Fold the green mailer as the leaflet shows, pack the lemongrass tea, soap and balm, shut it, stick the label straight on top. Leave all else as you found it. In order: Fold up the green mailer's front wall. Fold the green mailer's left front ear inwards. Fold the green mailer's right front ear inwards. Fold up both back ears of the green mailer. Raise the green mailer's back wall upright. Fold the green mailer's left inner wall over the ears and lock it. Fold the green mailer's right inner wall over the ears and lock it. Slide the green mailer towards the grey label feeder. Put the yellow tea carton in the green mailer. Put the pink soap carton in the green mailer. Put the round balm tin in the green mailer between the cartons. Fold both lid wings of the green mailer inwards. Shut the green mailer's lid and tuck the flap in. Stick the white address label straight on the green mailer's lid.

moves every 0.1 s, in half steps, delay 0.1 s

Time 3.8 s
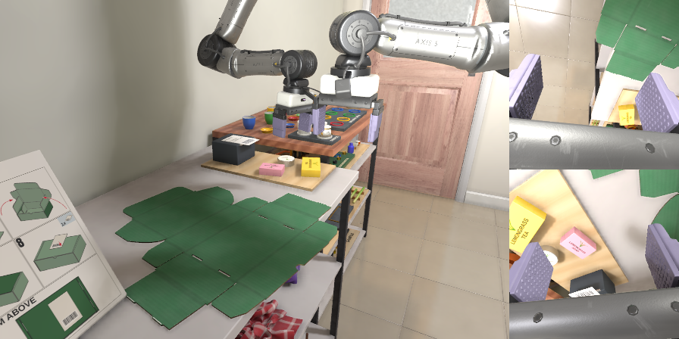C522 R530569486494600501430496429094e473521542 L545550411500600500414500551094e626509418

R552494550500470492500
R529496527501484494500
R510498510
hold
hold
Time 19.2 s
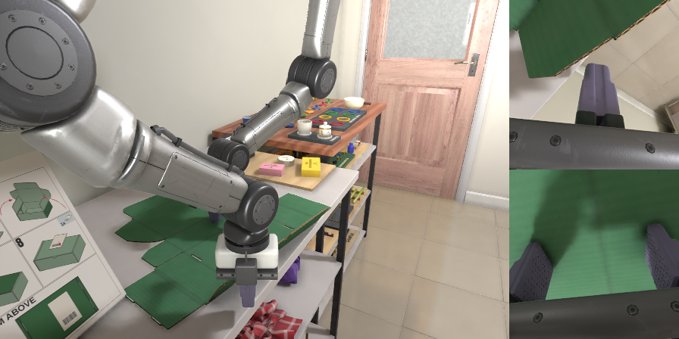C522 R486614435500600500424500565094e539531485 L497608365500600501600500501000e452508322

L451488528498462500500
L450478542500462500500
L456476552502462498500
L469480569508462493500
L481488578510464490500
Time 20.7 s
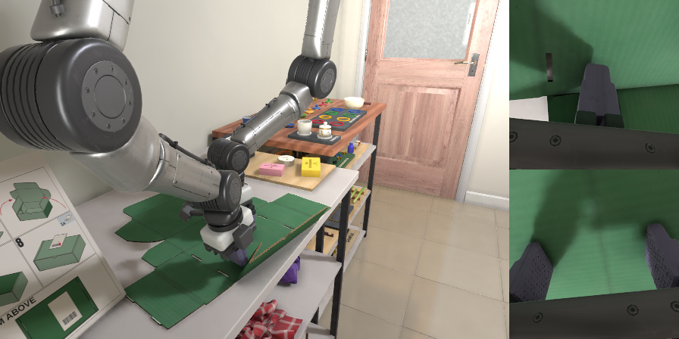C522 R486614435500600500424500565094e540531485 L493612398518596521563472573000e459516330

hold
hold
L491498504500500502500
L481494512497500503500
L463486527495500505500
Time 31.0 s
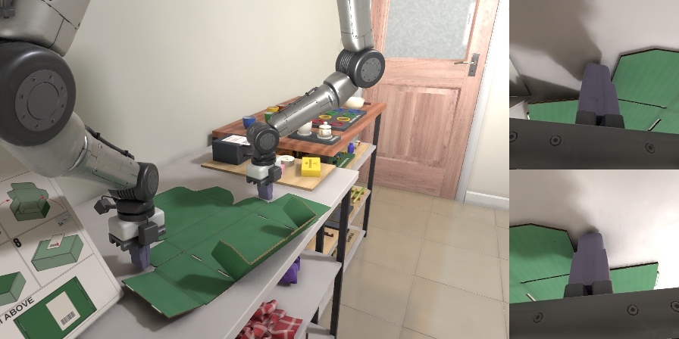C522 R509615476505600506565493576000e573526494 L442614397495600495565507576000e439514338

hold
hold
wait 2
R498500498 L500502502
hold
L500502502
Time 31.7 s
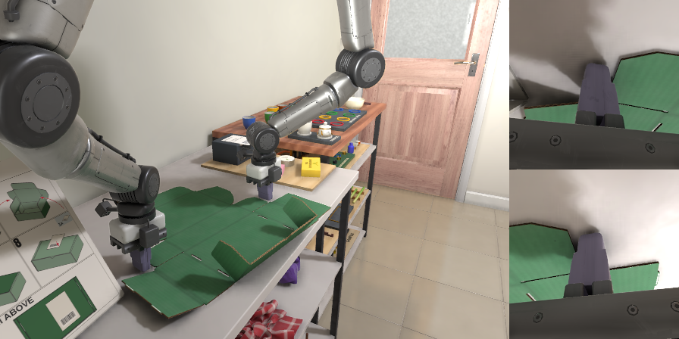C522 R508615475505600506565493576000e573526494 L442615398495600495565507576000e439515339

hold
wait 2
R492502492 L508500510
R485500484 L515500518
R485500484500500500500 L513500517
R490498490 L507498508
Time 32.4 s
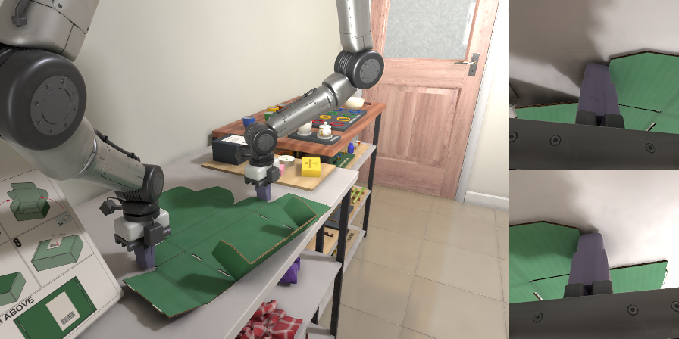C522 R507615474505600506565492576000e572527493 L443615399495600494565508576000e440516340

R490488488497500503500 L508486510503500497500
R488474487495500505500 L510472510505500495500
R485464482492500507500 L515464516508500493500
R482460480490500508500 L519462518508500492500
R479462475490500508500e507498508 L522464523508500492500
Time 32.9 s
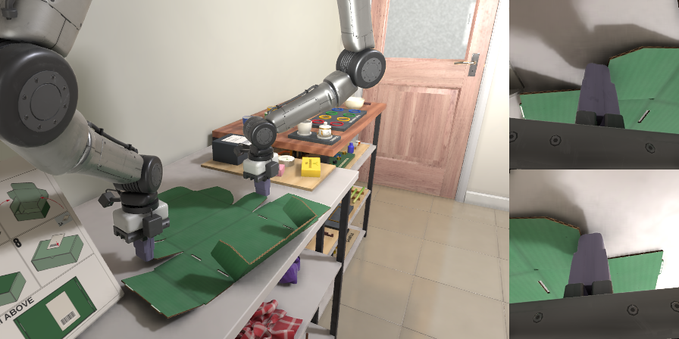C522 R506610473504600505565494576000e573526493 L444609400496600496565506576000e439514338

R481470475492500508500e503500507 L522472521508500492500
R497496495492500507500 L503498503
R517524518 L484524480
R523546526 L479546473
R517550518 L486548481e499506512
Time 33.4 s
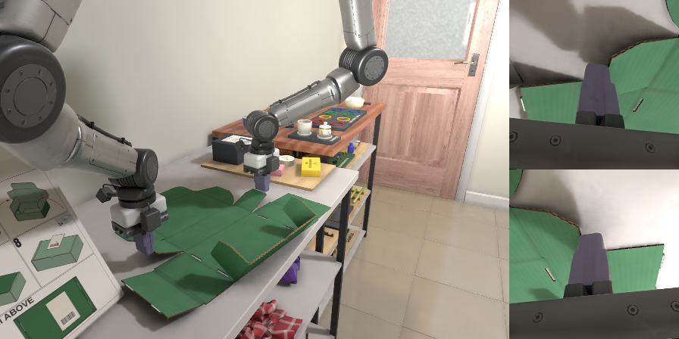C522 R507609474500600500565500576000e576525497 L443609399500600500565500576000e437512335

R502536502 L498536498
R492514492 L506516510
R488492487 L512492513
R490478488 L510476510
R488466487 L510466512
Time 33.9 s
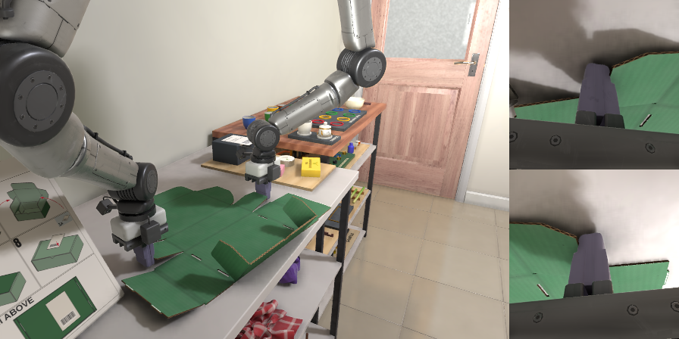C522 R506612473500600500565500576000e574526495 L444612400500600500565500576000e438514337

R487462485 L513464515
R484462480 L518462520
R479464475 L521462525
R472464467 L528466533
R464468459 L535470538
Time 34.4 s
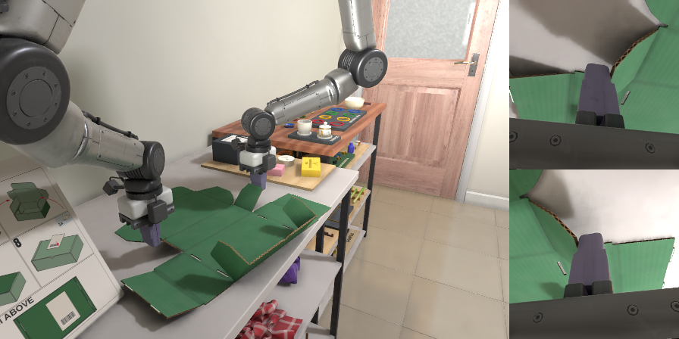C522 R502603468500600500565500576000e574526493 L448603405500600500565500576000e438514337

R457478452 L545478549
R452490447e454518465 L548490553
R453512445e446518464 L547512555
R455532451 L542532550
R466548460 L534548540
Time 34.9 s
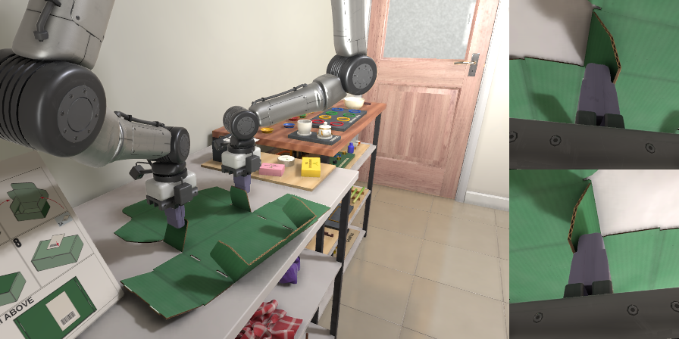C522 R492602456500600500565500576000e565530486 L459602417500600500565500576000e444519344

R475554472 L527554528e523524544
R485546482 L517546516
R492532490 L508532508
R497516495 L503516503
hold
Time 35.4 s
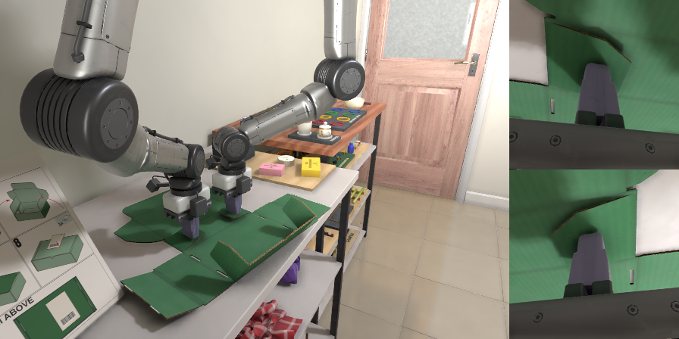C522 R487612450500600500565500576000e556532479 L464612423500600500565500576000e450525353

R500500500
hold
R500498500 L500498500
R500486500500496500500 L500490500
R500470500500492500500 L500478500
R500442500500484500500 L500460500
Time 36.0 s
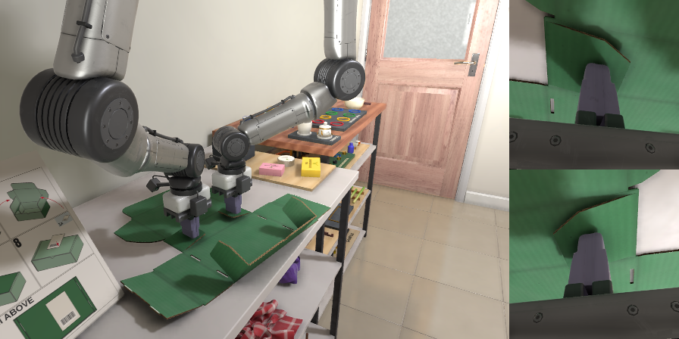C522 R487611450500600500564500577000e556532479 L464611423500600500565500576000e450525353

R502422500500478500540 L500446500
R503430507500470500540 L505444497
R506454510500464500540 L513450495500500500540
R506478511500460498540e493494543 L524464491500500500540
R507490508500460498540 L532478486500500500540
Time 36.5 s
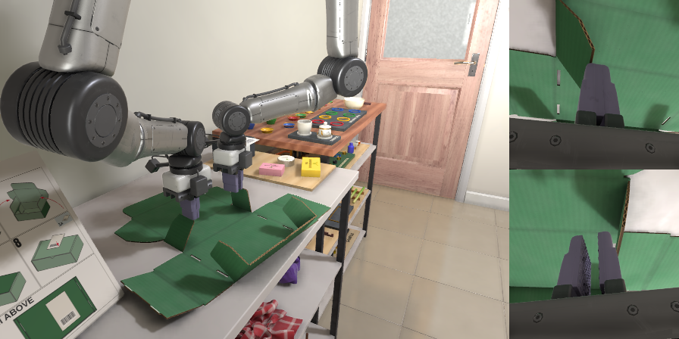C522 R488595451500600500540500592021e559530488 L466598422500600500565500576000e448523347

R502496509500460500540 L538496484500500500540
R506498510500460500540 L541508482500500500540
R508500510500460500540 L545512481500500500540e520502492
R506498511500460500540 L545512481500500500540e520502492
R506500510500460500537 L545514481500500500540e522502493
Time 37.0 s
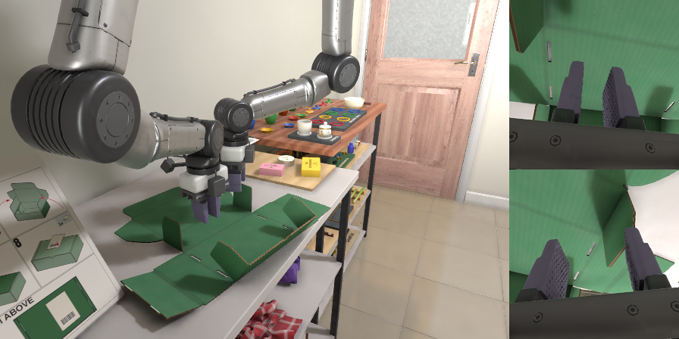C522 R489595454500600500509500600061e557529495 L476598418500600500565500576027e453523345

R506498510500460500500 L545516483500500500540
R506500510500462500500 L539518488500500500540
R506500511500462500500 L534524493500500500540
R506500511500460500500 L529528500
R506498511500460500500 L524530503
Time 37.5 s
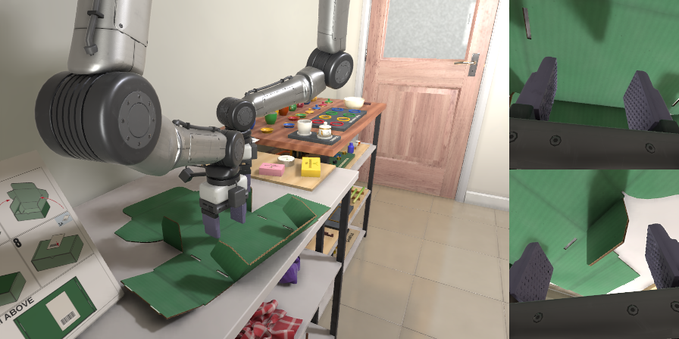C522 R491595456500600500474500596094e554527502 L486603415500600500565500576072e459524345

R506498510500460500500 L517530506
R506500510500460500500 L513532507
R506500510500460500500 L511530506
R506500511500462500500e485488532 L507528508
R506498511500464500500 L503524505
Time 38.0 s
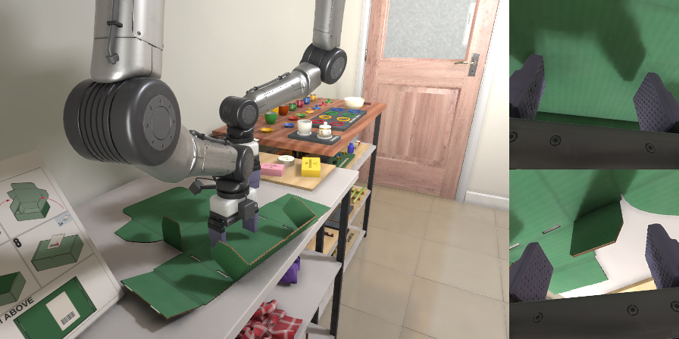C522 R492594459500600500441500581094e551525509 L490611416500600500565500576090e464526349

R504498509500466500500 L502522502
R505500505498476500500 L500520498
R502500502500484500500 L500518498
R503502503
hold
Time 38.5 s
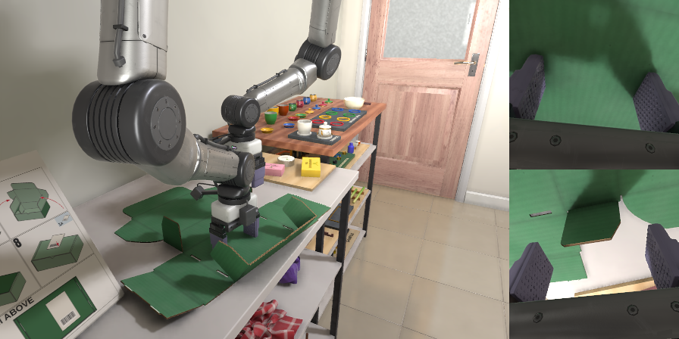C522 R493594460500600500424500565094e549522515 L490614417500600500565500576090e465527351

R502500502
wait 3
R502498502
R503496503
hold
hold
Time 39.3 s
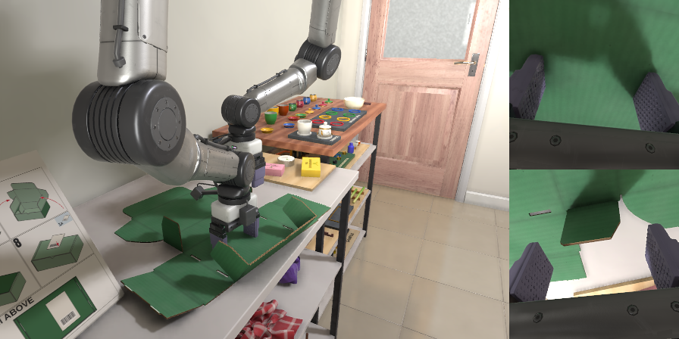C522 R493594461500600500424500565094e549522515 L490614417500600500565500576090e465527351

hold
R502528500
R502554498
R505570497
R505568497
R510546494
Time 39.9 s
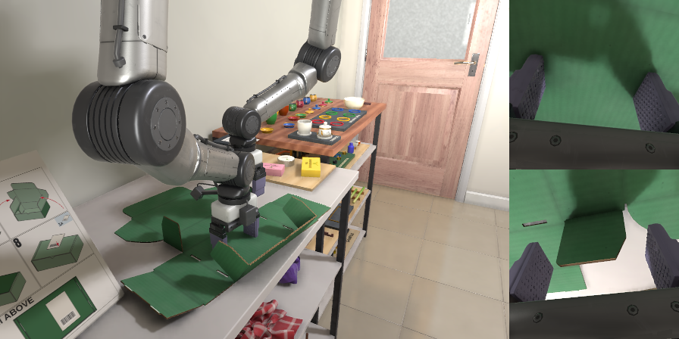C522 R493603460500600500424500565094e548524512 L490614417500600500565500576090e465527351

R515516489
R519486486
R519466488
R519454486498500498500
R525454479495500495500
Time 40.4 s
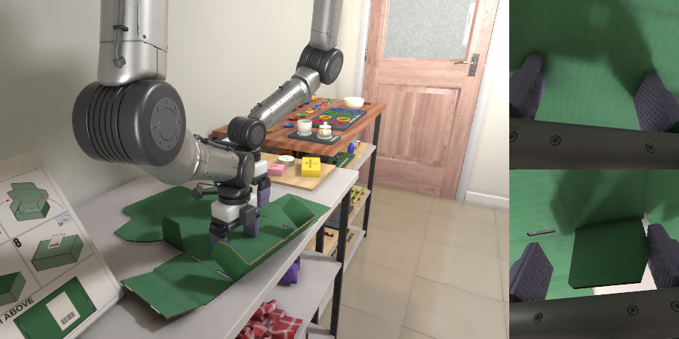C522 R497605458499600500424499566094e551525510 L490614417500600500565500576090e465527351

R532458474492500490500
R537462469488500487500e510494508
R543468464487500485500e509496506
R492514510503500503500e497502495 L502500500
hold
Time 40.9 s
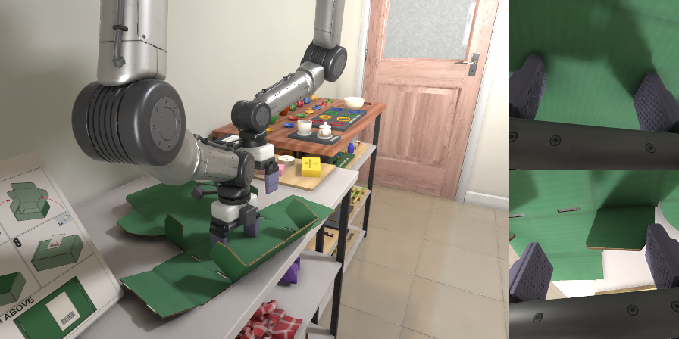C522 R502595452506600494425508566094e553524512 L490614417500600500565500576090e465527351

hold
hold
R500500500
R497502503500502500500 L500498500
R494506509502504502500 L500494500
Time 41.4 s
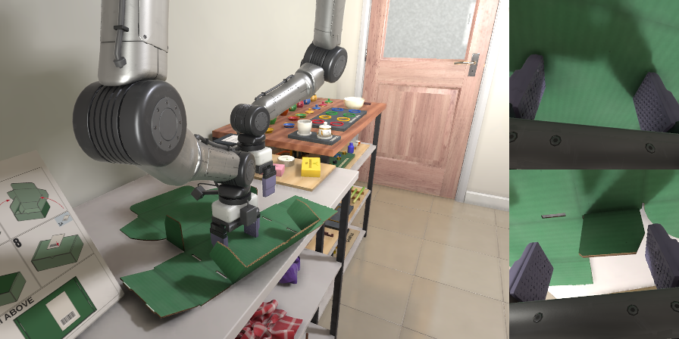C522 R500599455503600498425503566094e552524511 L490614417500600500565500576090e465527351

R491514514503506503500 L500490498500502500500
R490526518503508505500 L503492497500504500500
R491536512 L503496495500504500500
R499544506502504502500 L503498495500506500500
R500542498 L503500495500506500500
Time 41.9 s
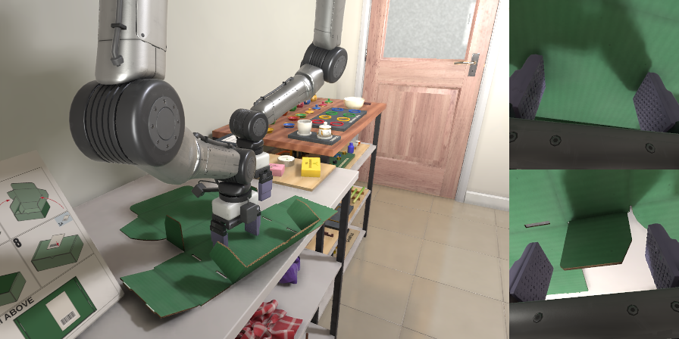C522 R498603459500600500428500569094e552525510 L491613416500600500567500575090e465527350

R503534497500500500500 L501500494500506500500
R500522500 L503502497
hold
R500502500
L500500500
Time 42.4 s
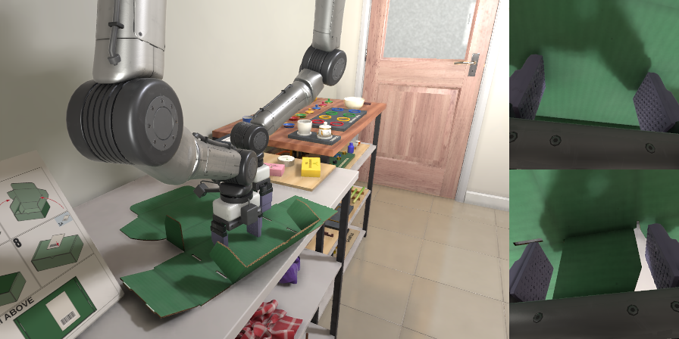C522 R498611458500600500428500570094e551526507 L491613415500600500569500572090e464526349

hold
hold
hold
R498502498
hold
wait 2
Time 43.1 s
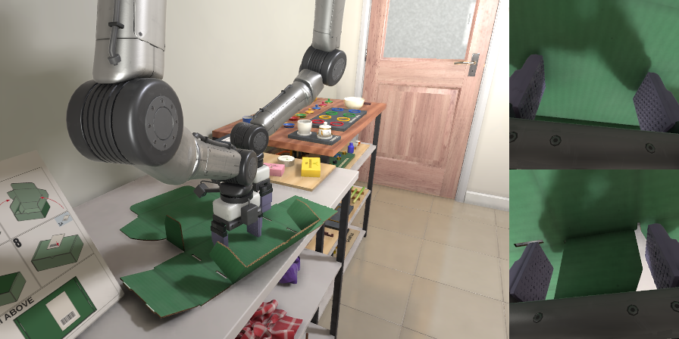C522 R498611458500600500428500570094e551526507 L491613415500600500569500572090e464526349

R502500500 L500508500
R504500499 L500514500
R505502497500500498500 L498518500500502500500
R505502495 L498516500
L498514500
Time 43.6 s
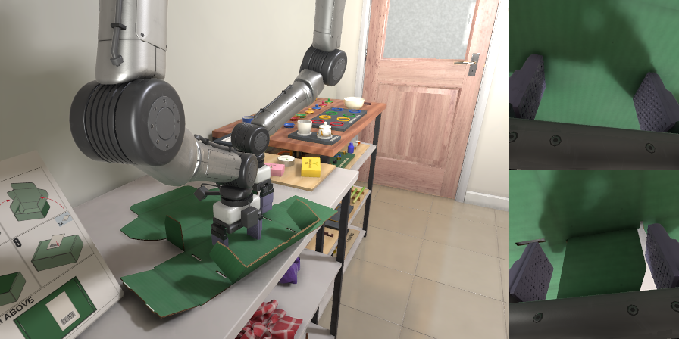C522 R499611457500600500428500570094e551526507 L491614415500600500570500572090e465527350

R507498497
R507486497
R510472494
R510464492
R513464486
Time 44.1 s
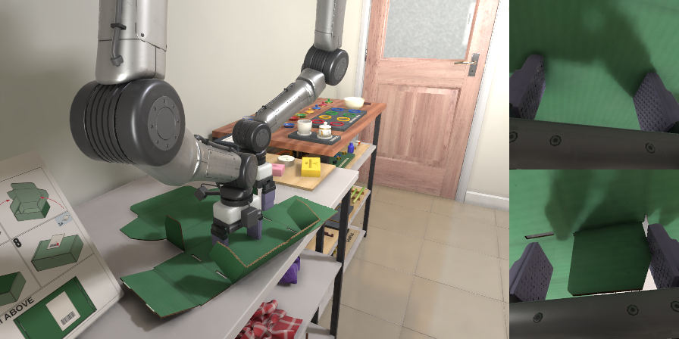C522 R500607456500600500428500570094e553526507 L491614415500600500570500572090e465527350

R520464484497500497500
R523466480495500495500
R518478485495500495500
hold
hold
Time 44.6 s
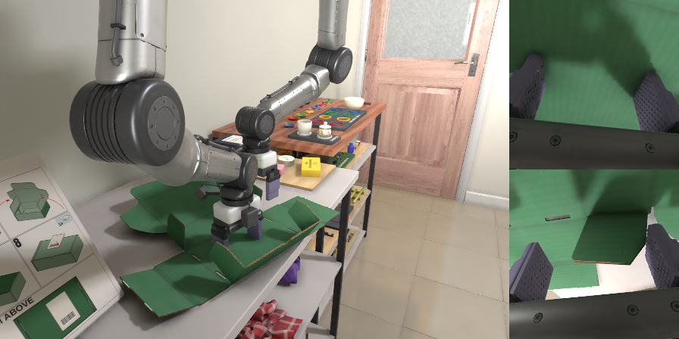C522 R503600454501600498429502570094e556525509 L492614415500600500570500571090e465527350

hold
R498506502500500498500
R490512510500502500500
R482520517502502502500
R481524520502504502479e483500504
R481530520
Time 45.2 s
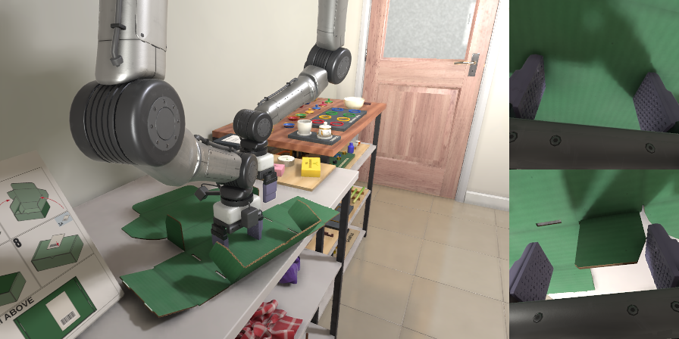C522 R500603456500600500430501571094e554525509 L492614415500600500570500571090e465527350

R486534515502500500473
R494534507
R495526505500500500500
R497514503
hold
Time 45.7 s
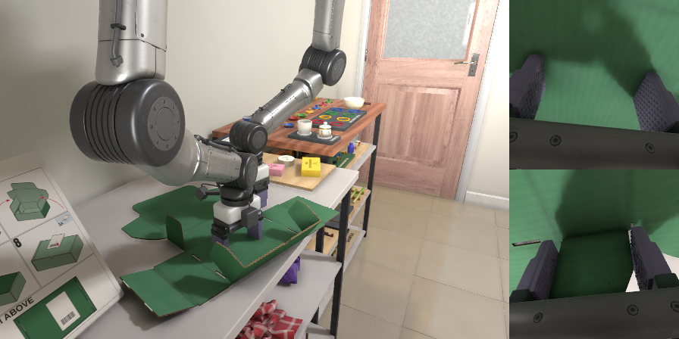C522 R498610458500600500430500571067e551526507 L492614415500600500570500571090e465527350

R502502502
hold
R502502502500500500497
R500500502
hold
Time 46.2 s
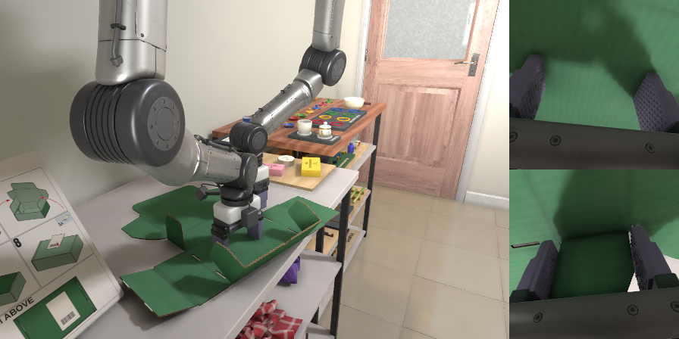C522 R498611458500600500430500571067e551526507 L492614415500600500570500571090e465527350

hold
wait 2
R500500502500500500500
R500498502502500502500
R500496500505500505497
R500494498512500511500
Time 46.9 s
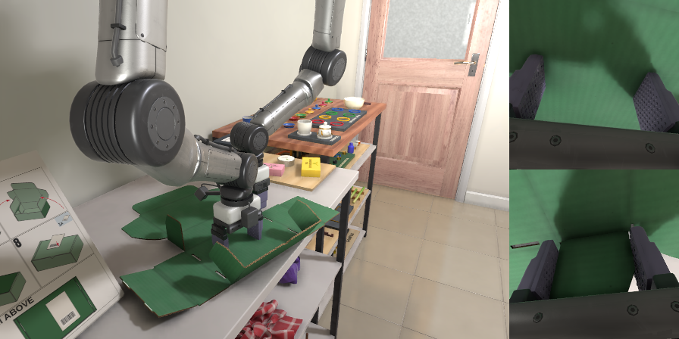C522 R498610458498600501430498571065e552526507 L492614415500600500570500571090e465527350

R503492497517500516500
R505492497520500519500
R507492495524500522500
R508492493525500524500
R510490494527500526500
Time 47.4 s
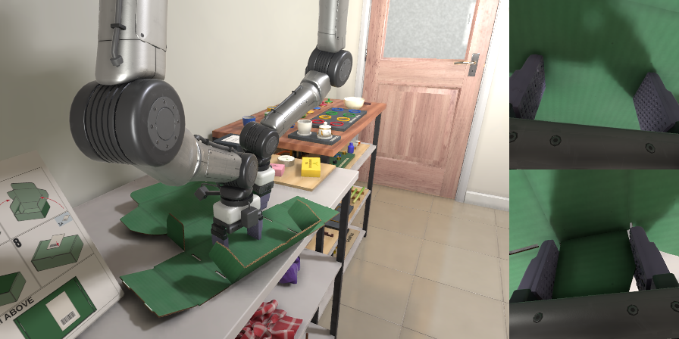C522 R498609458485597516432478570065e555527503 L492614415500600500570500571090e465527350

R510492492527500526500
R510492492527500524500
R510494492525498524500
R510494492525498524500e506506475
R510494492524500524500e502506474
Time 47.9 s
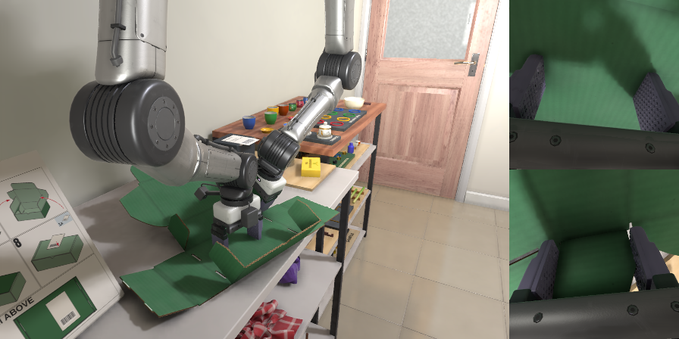C522 R500606456463585538440447561065e560529496 L492614415500600500570500571090e465527350

R508496492520500521500
R508498493515500514500
R505498495510500508500
hold
hold
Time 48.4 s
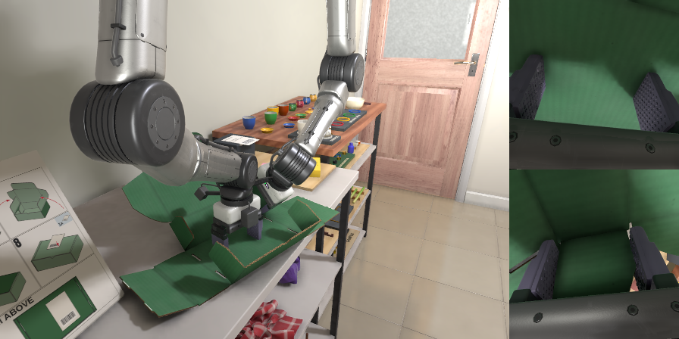C522 R501605455451571550450430551065e560530491 L492614415500600500570500571090e465527350

hold
R502500498500500500504
hold
hold
hold
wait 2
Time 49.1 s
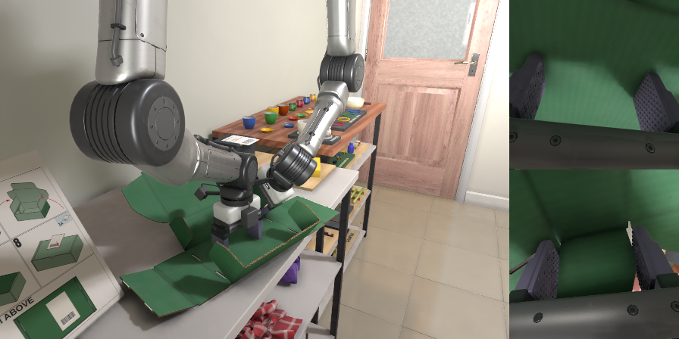C522 R501605454451571551450429551069e560530490 L492614415500600500570500571090e465527350

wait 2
R504500499495500495504
R505498497485500484500
R510492494476500476509
R513488488471500473500
R520486482471500473515
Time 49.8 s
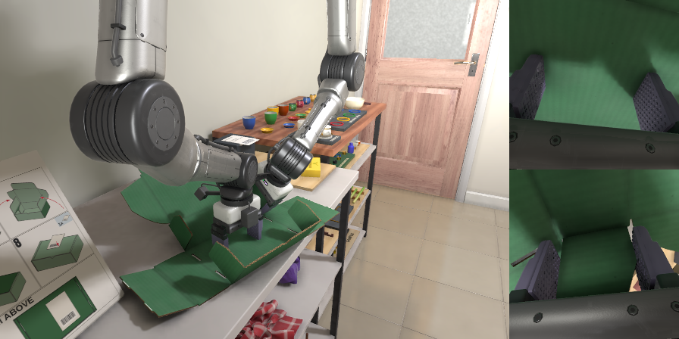C522 R501604454458579544445439557069e562529493 L492614415500600500570500571090e465527350

R520484482471500471500e504492528
R523484478471498471500
R528484475470500471500
R526488477475500476500
R518494485
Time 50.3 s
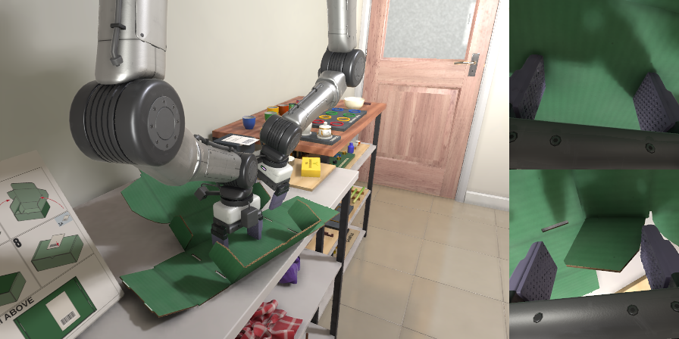C522 R506599449481596520433473569085e563527500 L492614415500600500570500571090e465527350

hold
hold
R507506497
R511502494492500492509
R519494490481500482500
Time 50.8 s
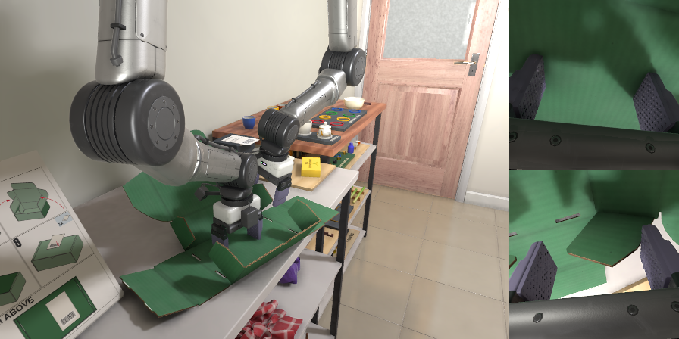C522 R507598448483597517432476569085e564527500 L492614415500600500570500571090e465527350

R525488481473500474500
R533486472470500469500
R533488468470500469500
R533492470470500469500
R525496479475500474500
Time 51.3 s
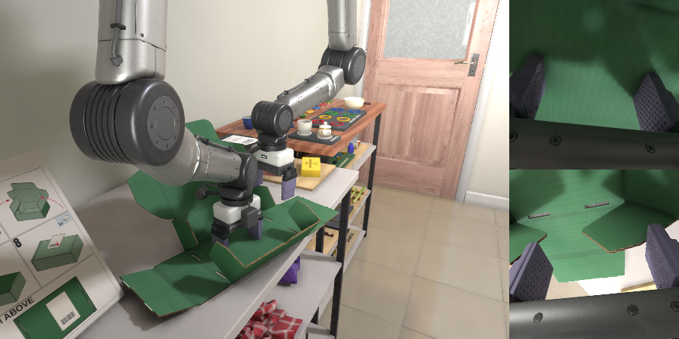C522 R512594444502600498430503571094e564526503 L492614415500600500570500571090e465527350

hold
hold
R506508499
hold
R509508496497500495500
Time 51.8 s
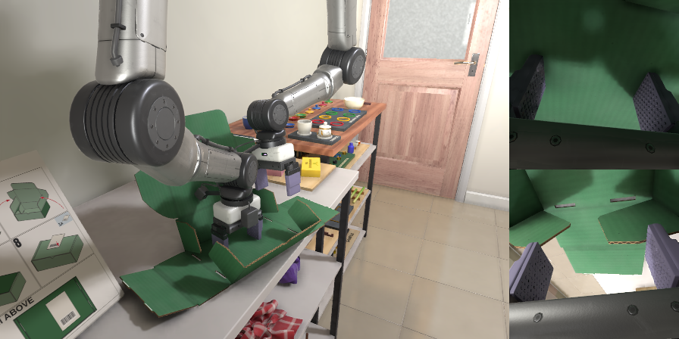C522 R515593441512598487431517570094e563525504 L492614415500600500570500571090e465527350

R517510489493500492500
R522514484
R522518482e501502494
R519520488502500500500
R511522494507500506500
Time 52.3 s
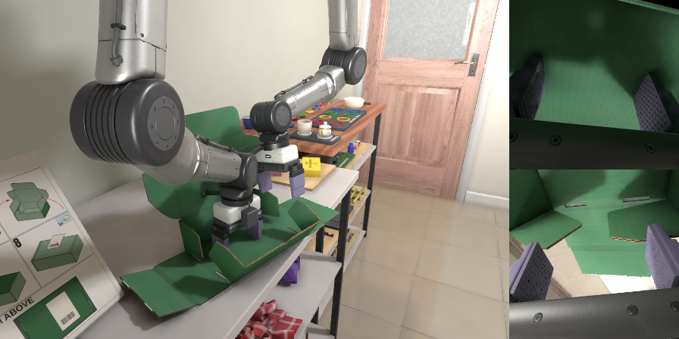C522 R518594438514598485431520570094e564526503 L492614415500600500570500571090e465527350

R506522499507500504500
R503518503504500501500
hold
hold
R501516504500500498489
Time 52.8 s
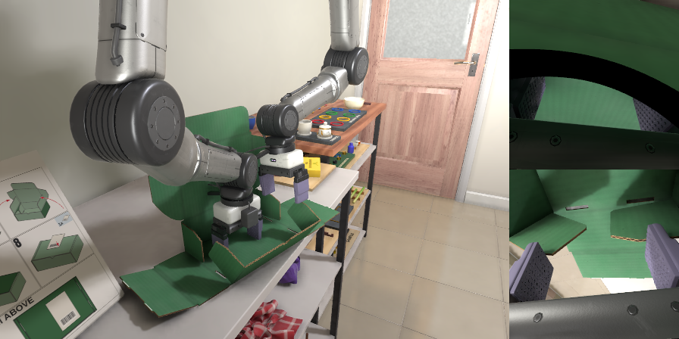C522 R519595437510599489431514570094e565526501 L492614415500600500570500571090e465527350

R501516506502500498483
R498516508
R498518508502500500475 L498512500
R498516508502500500500 L498500500
R498514508504500501483 L497484497500500500460
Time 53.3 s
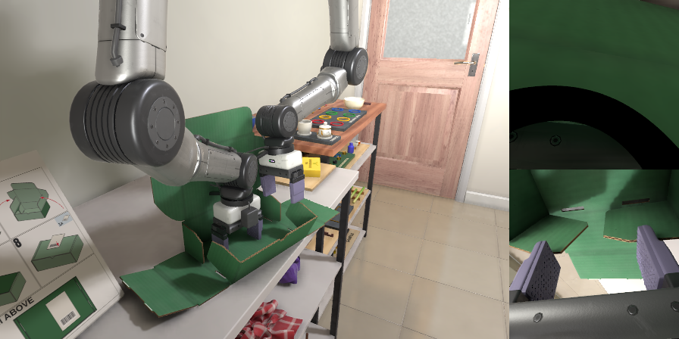C522 R518596438509599490430513571073e565526502 L492614415500600500570500571090e465527350

R496512507505500503500 L492452492500500500460
R497512505505500503493 L485422482500502500460e470478459
R496514507507500506500 L474406468e457468446
R496514507508500508494 L461408455500504500460
R496516507512500511500 L444436437498502500460
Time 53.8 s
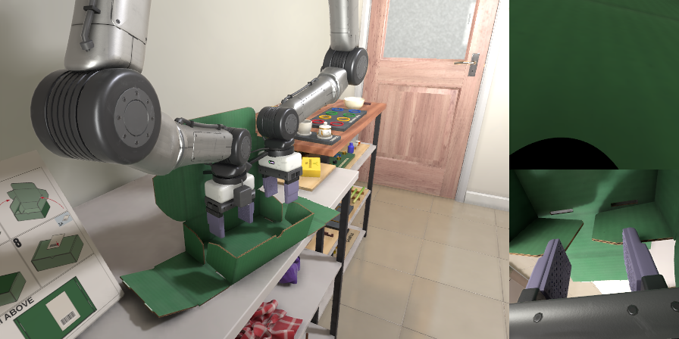C522 R517597440504600495430506571049e565526501 L487598411500600500571500571067e459523342

R496516507514500511500 L431466423498502500460
R496518507517500514500 L420490417500500500460
R497518505517500514500 L418504415500500500460
R499518504512500509500 L418518417500500500465e438438454
R500518502 L418526417
